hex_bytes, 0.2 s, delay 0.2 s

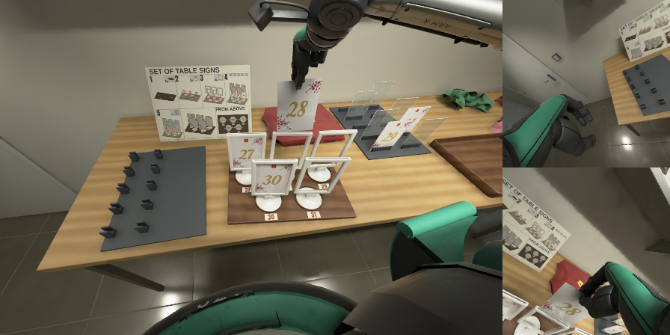R 114 192 429, 9 98 19, 0 -20 98, 0, tips 15 40 123, 23 49 125, 6 49 125, -10 43 56, -22 41 51. L -518 107 5, 0 100 -2, 48 -2 -88, 22, tips 15 -28 124, 24 -65 125, 6 -65 125, -10 -40 66, -21 -39 60. Base. Head -17 48. Camera 559, 1 76 65, 100 -1 0

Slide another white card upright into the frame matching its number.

8307EB829800800800FFF800800800800800800800800800800800800800800800800800800800800800C51800800800800800800800800800800800800800800800800800800800800
